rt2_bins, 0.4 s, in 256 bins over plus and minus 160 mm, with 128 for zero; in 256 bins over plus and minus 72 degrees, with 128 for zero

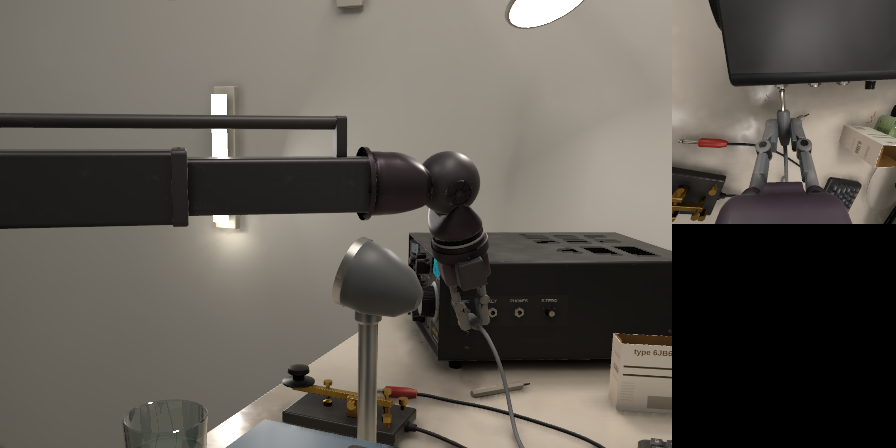R 115 899 91, -22 34 -92, 27 92 28, 12. Camera 868 435 332, -93 34 -14, 34 94 1

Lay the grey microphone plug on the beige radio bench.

0 161 111 126 120 132 142 254
